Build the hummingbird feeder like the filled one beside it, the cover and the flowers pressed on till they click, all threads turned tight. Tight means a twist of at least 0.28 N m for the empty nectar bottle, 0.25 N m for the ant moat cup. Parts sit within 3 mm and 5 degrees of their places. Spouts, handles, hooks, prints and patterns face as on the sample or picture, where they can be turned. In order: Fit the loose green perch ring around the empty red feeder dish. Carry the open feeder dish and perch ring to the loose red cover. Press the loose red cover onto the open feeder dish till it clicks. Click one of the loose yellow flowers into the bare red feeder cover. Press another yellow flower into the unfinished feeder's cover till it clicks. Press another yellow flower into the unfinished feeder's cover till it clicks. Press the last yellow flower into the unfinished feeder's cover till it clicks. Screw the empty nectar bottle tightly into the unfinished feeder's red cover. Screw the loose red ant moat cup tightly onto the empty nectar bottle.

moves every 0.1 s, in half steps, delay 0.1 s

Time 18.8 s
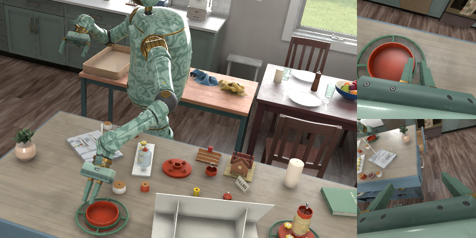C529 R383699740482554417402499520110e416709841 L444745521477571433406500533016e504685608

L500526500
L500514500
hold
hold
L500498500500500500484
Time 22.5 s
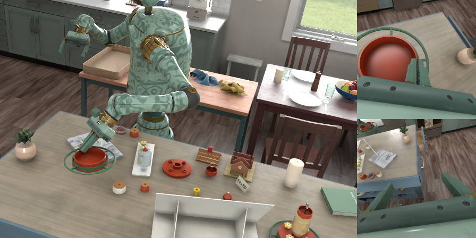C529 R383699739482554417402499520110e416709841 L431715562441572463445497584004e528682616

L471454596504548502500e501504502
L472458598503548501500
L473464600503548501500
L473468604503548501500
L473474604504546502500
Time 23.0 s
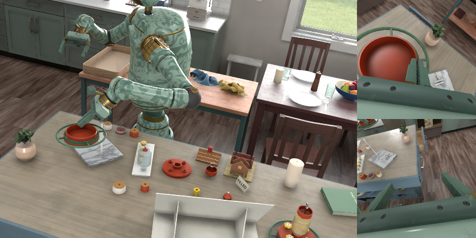C529 R383699740482554417402499520110e416709841 L424704587431572492483495599004e528682616

L475478603504546502500
L477484599504544502500
L480490591503540501500
L481494578503534501500
L486496566501528502500
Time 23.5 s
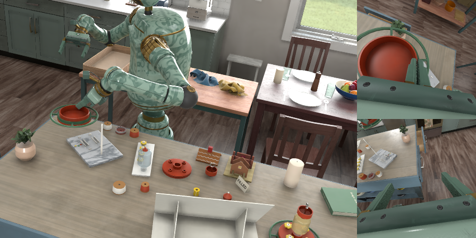C529 R383699740482554417402499520110e416709841 L418699612432571520522493597004e524680613

L490498550501522502500
L494498536501516502500
L495498524502510499500
L498498513500504500500
hold
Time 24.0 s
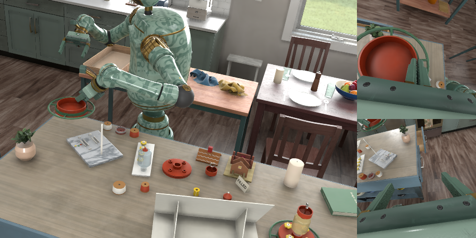C529 R383699740482554417402499520110e416709841 L415699624437570533539492592004e520678611

hold
hold
B499501502
B495503512
B489507528
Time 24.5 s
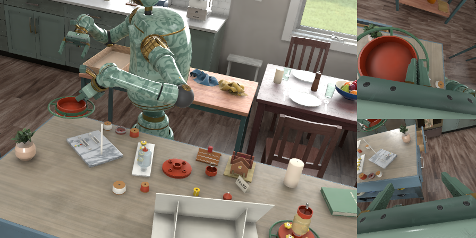C529 R383699739483554417402499520110e416709840 L416699624437570533539492592004e521678611

B482511545
B476514558
B472516566
B470517572
B471517572
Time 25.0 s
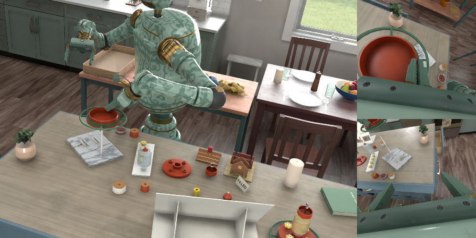C529 R398699715499554416400499501110e412709823 L452699609432570521521492597004e553678614

B472516567
B476514557
B481511545
B488508530
B495504515
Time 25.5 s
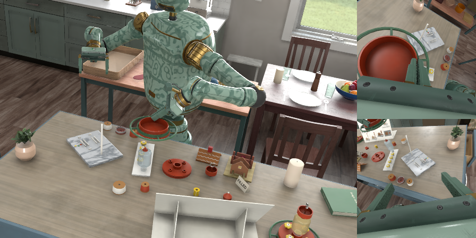C529 R421699692516554417402499480110e412709800 L495699599429570506501492600004e595678627

B498504511
B496509522
B492516538
B489522554
B486527565
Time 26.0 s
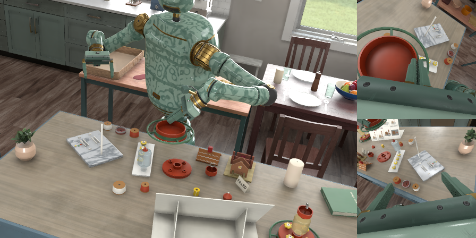C529 R430699681523553419404499472110e412709789 L512699596429570500492492599004e609678632

B485529571
B485529571
B485528569
B487526562
B489522553
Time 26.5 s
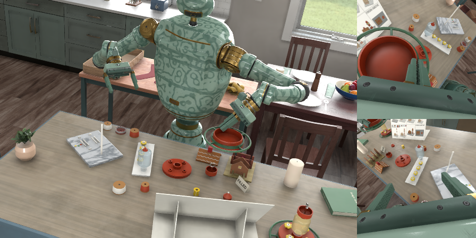C529 R463699654543554427414499449110e418709755 L564699591431570482468492594004e647678650

B492516538
B496509521
hold
hold
hold
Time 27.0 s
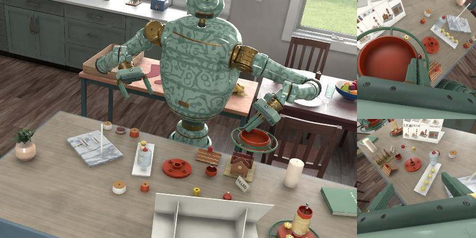C529 R477699646549554432419499441110e424709739 L584699593433570476459492591004e664678662

hold
hold
hold
hold
R511508491501500502460
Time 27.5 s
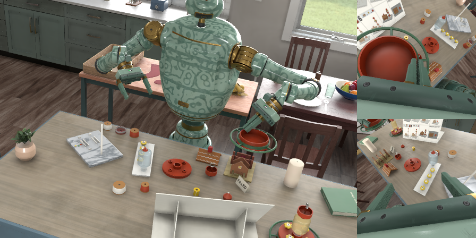C529 R476699646549554431419499441110e424709739 L583699593433570476459492591004e664678662

R523520480501500502460
R536534462504500502460
R548546451506502503470
R559556439508502505500
R570566430506502506500
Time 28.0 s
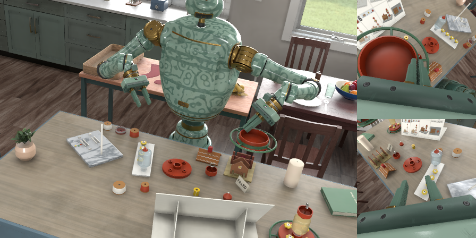C529 R485707637548557433419500442040e428712731 L583699593433570476459492591004e664678662

R575570426506502506500
R576572425509502507500
R574572424509502507500
R572570425508502505500
R573568427508502505500e565500434
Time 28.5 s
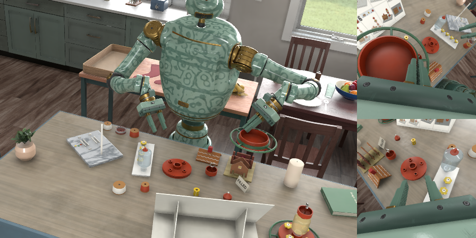C529 R503726618544564437418500443040e443717712 L583699593433570476459492591004e664678662

R570566430506502506500e554482431
R558558438506502506500e545476439
R548548448505502504500e538474447
R534534464502502503500e531482463
R522522475501502502500e520484474
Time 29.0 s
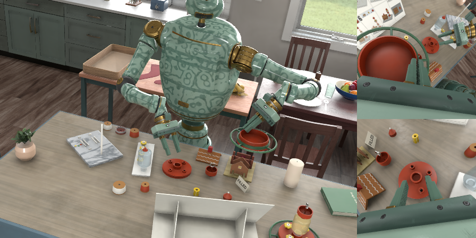C529 R519741601541569440417500444040e457714695 L583699593433570476459492591004e664678662

R510510489
R502502496
hold
hold
R506508494
R511516487
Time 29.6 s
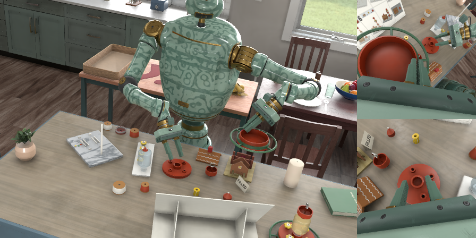C529 R522743599540569440417500444040e460712692 L583699593433570476459492591004e664678662

R512526486
R510530489
R507528496
R502522499
R498514501
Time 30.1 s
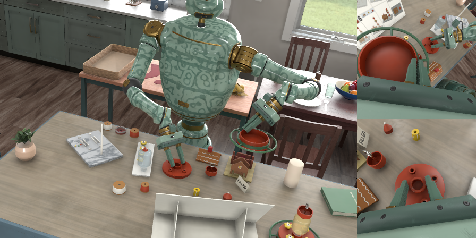C529 R524750596540569440417500444040e465713691 L583699593433570476459492591004e664678662

hold
hold
R500498500501500502460
hold
R501498502500500500500
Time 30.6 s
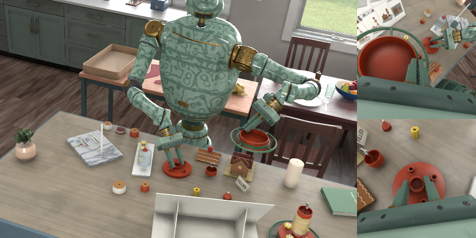C529 R524751596540570441417500444034e466713691 L583699593433570476459492591004e664678662

hold
hold
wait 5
Le496510498
Le495522499
Le492532498
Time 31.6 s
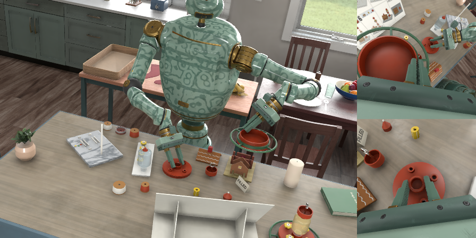C529 R524751596540570440417500444034e466713691 L583699593433570476459492591004e664679662

Le485542495
Le482546492
L498498501e482542492
R501498502 Le482540492
R500496500 L497500502e478542490
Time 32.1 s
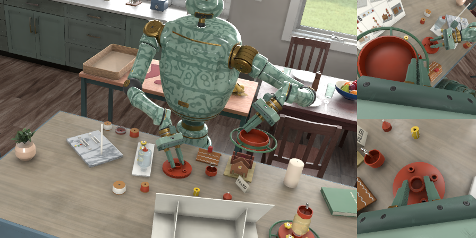C529 R524751596540570440417500444034e466713691 L583699593433570475459492591004e660689660

R500482500 L489502504500502500500e482530490
R498464504 L476506507500504500500
R487448517500496500500 L459512510500506500500
R469442534500492500500 L447516513500508500500
R444452559500486500500 L432522515500510500500
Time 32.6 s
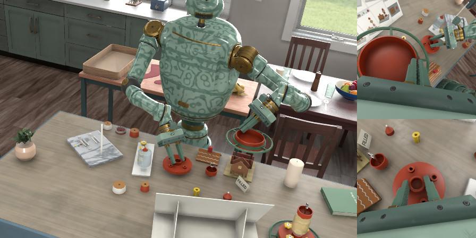C529 R523745597540570441417500444034e462712691 L579701594432570478461492592004e657694657

R425466582502480499500 L420524517500512500500
R416474594502478499500 L410528521498514501500
R414474595501476497500 L404530522498516501500e471492447
R424478584502478499500 L401530521501516502500e457510444
R435482571502482499500 L401530521501516502500e440530445
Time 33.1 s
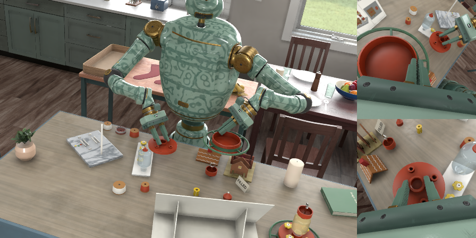C529 R505736617549569448428500431034e439708705 L558708599431570486472492596004e652691647

R453486554502486499500 L399532522500516500500e429546451
R470492536500490500500 L402534523498514501500e422552458
R483496519 L410544521500514500500
L420556517501516502500
L438568513501516502500
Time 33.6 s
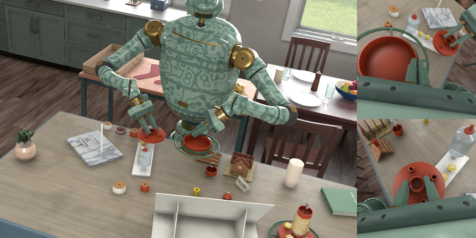C529 R494733629555570454436500424034e428705716 L533718604429571496485491598004e634702634

L456578512498514501500
L471580510500510500500
L481574507500506500500
L490568503500504500500
L497560502
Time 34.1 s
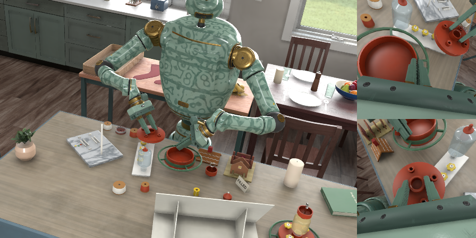C529 R494733629555570454436500424034e428705716 L522737606429570504496490599004e625711635

L501550502
L501538502
L501528502
L502520499
L502512499
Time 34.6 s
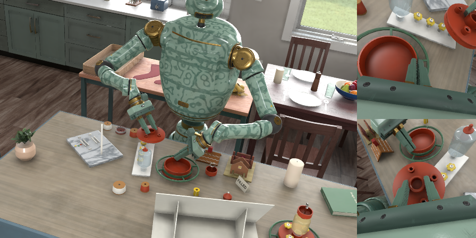C529 R494733629555570454436500424034e428705716 L521750606429570505497490599004e623715639

hold
hold
Le497506506
L501502502
L499504503
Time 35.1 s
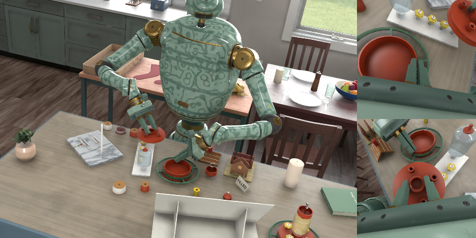C529 R494733629555570454436500424034e428705716 L521751606429570505497490599004e623716639

L501498502
hold
L500498500
hold
hold
hold
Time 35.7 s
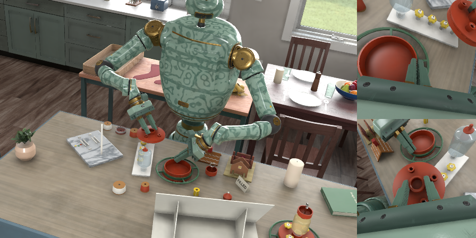C529 R494733629555570454436500424034e428704716 L521751606429570505497490599004e623716640

L500498500500500500510
hold
hold
L499500503
R502498499 L499498503
R507500489 L501482502
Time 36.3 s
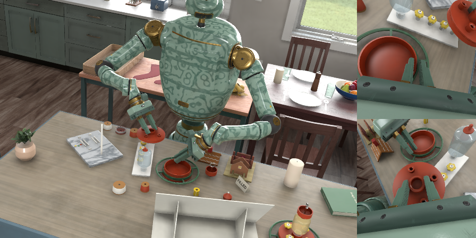C529 R494733629555570454436500424034e428704716 L521751606429570505497490599014e623716640

R518504475 L504464500
R530508457500498500500 L517446497498498501500
R539510444 L538436494496498500500
R547512430498498501500 L573436489495494499500
R552512423498498501500 L601444487493492500500
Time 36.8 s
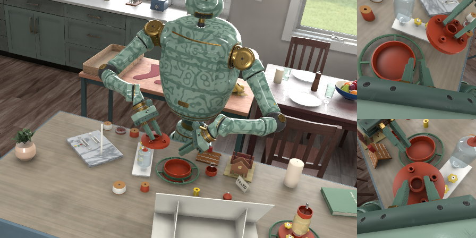C529 R501735619556570455437500423034e434705708 L527739605429570502495492600014e627712638

R551512428 L612448485493492500500
R542508438500498500500 L614452484493492500500e592424538
R529506455 L599458486493492500500
R519504473498500501500 L580464490495494499500
R509502488 L558472491495496499500
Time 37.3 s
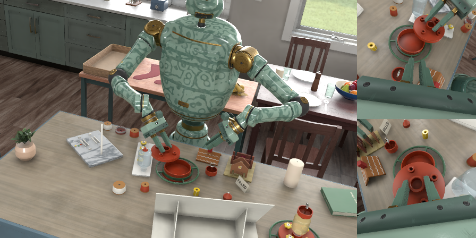C529 R511738603557570456438500421034e448704693 L553727602430571492488499599014e650694646

L539482495
L520492498
L507498500500498500500
L502500499
hold
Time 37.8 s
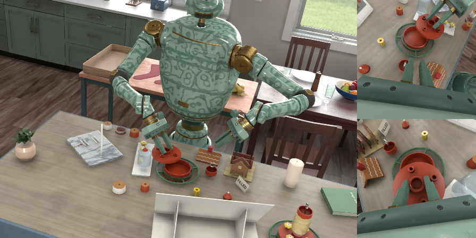C529 R512738602556570455438500422034e449704691 L560724601430571490486500599014e656687650

hold
hold
R514500489500498500500
R530502475500496500500
R547506461500494500500
R554508454
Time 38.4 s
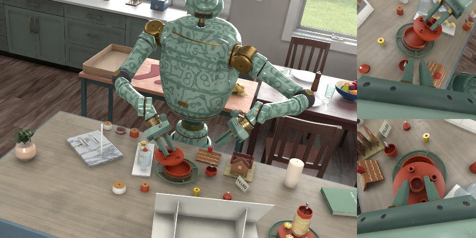C529 R516738599557570457440500420034e453703689 L560724601430571490486500599014e656687650

R548510460498496501500
R535514472
R517520485498498501500
R507524496
R502526499
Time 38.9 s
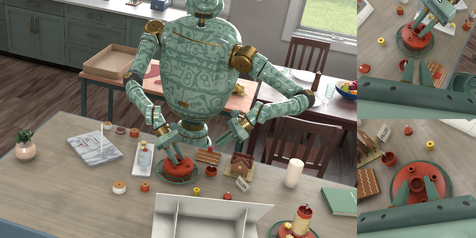C529 R525743591558570458442499419034e466700681 L560724601430571490486500599014e656687650

R501526502
R499528503
R499526503
R499528503
R499526503
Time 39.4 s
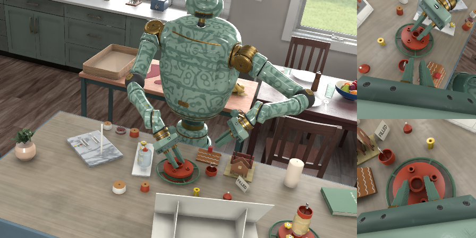C529 R525746591559568457442499419034e468702682 L560724601430571490486501599014e656687650

R499514503
R499502503
R499490503
R499480503
R500480500
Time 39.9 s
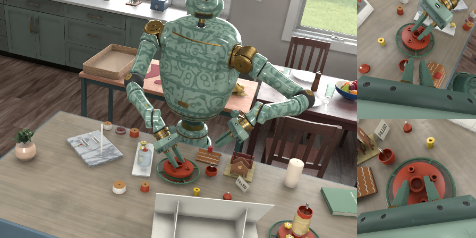C529 R525745591558569458442499419034e467702682 L560724601430571490486500599014e656687650

hold
hold
hold
R499506503
R499514503
R501514502
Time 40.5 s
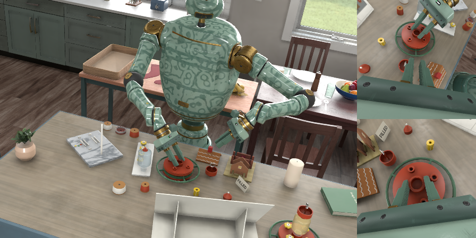C529 R525744591558570458442499419034e467701681 L560724601430571490486500599014e656687650

R500504500500500500510
R500500500500500500506
R498498501
R500482500
R497464502
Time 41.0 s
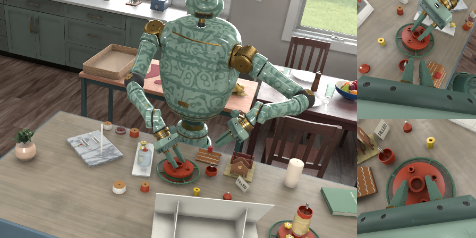C529 R525746591558569458442499419040e468701681 L560724601430571490486500599014e656687650

R486452515501502502500e467494508
R470452532503504501500
R445472556502508499500
R423500578502510499492
R411518592503512501500
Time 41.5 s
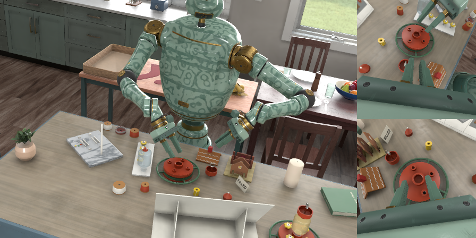C529 R519736597557570457439500420040e456701685 L560724601430571490486500599014e656687650

R410520595503512501500
R413520596503510501500
R417518591503510501500
R426516579503510501500
R438514564503508501500
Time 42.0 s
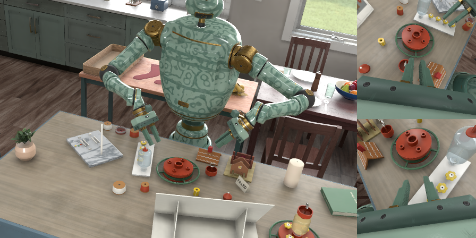C529 R496740621551571452431500427032e433706710 L560724601430571490486500599014e656687650

R456512547
R470508532503502501500
R484504516
hold
hold
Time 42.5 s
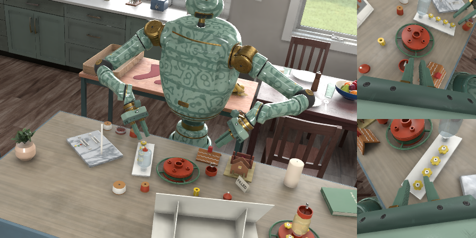C529 R486743631548572451428500430032e426706722 L560724601430571490486500599014e656687650

hold
R503514498
R507526496
R507532496
R502528499
R501518502
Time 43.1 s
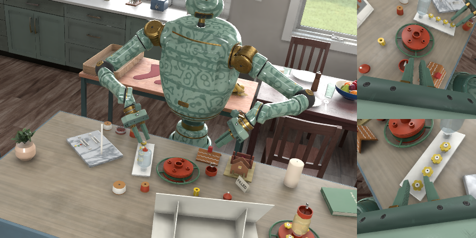C529 R486747631548572451428500430032e428708722 L560724601430571490486500599014e656687650

hold
hold
R501500502500502500468
hold
hold
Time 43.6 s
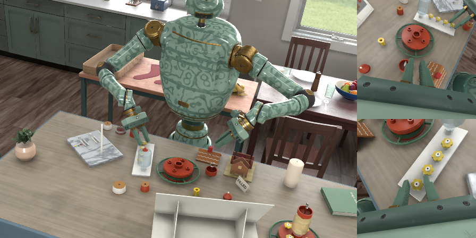C529 R487750631548572451428500431027e428709722 L560724601430571490486500599014e656687650

hold
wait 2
R498484501
R499466498
R507448491
R519442477500502500500
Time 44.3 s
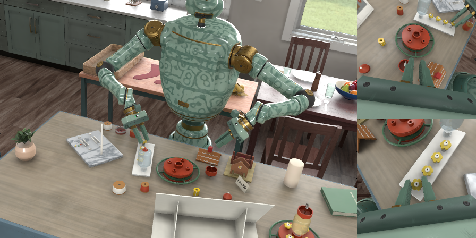C529 R486746631548572450428500431025e428708722 L560724601430571490486500599014e656687650

R542454449498508501500
R563476426498512501500
R575492414498514501500
R573494415498514501500
R563494426498514501500
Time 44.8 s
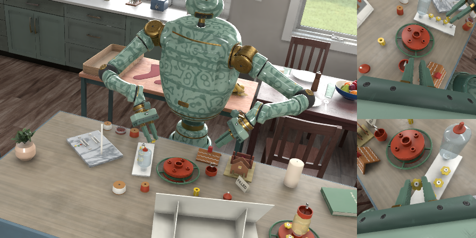C529 R498738617544573447423500436025e436706707 L560724601430571490486500599014e656687650

R550496440498512501500
R537498457
R525498471500504500500
Re520506491
R503498498
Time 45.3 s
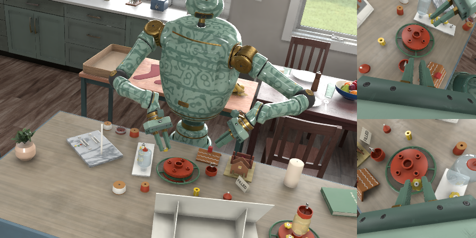C529 R510737603540573444418500442025e449705693 L560724601430571490486500599014e656687650

R501500502
hold
hold
hold
R509502488
R518508475
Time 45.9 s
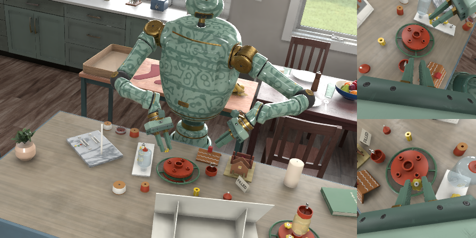C529 R511737602539573444418500443025e450706693 L560724601430571490486500599014e656687650

R525512467
R525516467498502501500
R517520478
R507524491
R502524499
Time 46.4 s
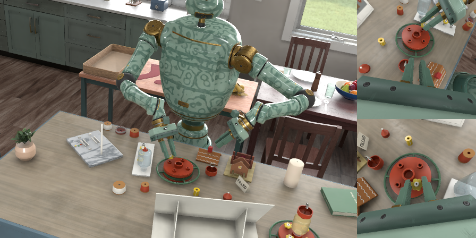C529 R516741595539573443418500443025e458706688 L560724601430571490486500599014e656687650

R501524502
R501524502
R499532503
R498534501
R500532500
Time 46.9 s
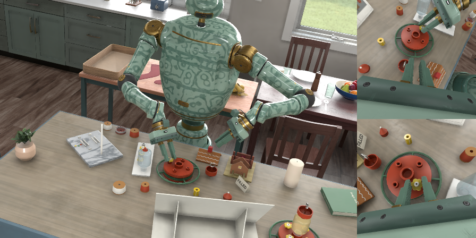C529 R516744595539571441418499443025e459708689 L560724601430571490486501599014e656687650

R500512500
R500504500
R500496500
R500490500
R502488499
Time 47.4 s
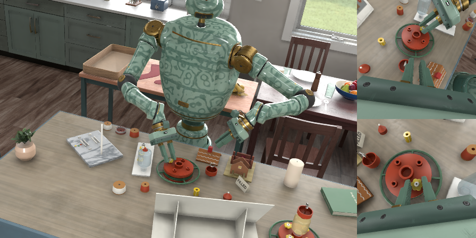C529 R516745595539572443418499443025e459708689 L560724601430571490486500599014e656687650

hold
hold
R498498501
hold
R499504503
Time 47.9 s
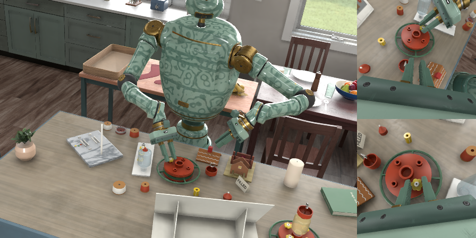C529 R516744594539573443418500443025e459707688 L560724601430571490486500599014e656687650

R499508503
R499508503
R501502502500498500510
R501502502500500500507
R500500500
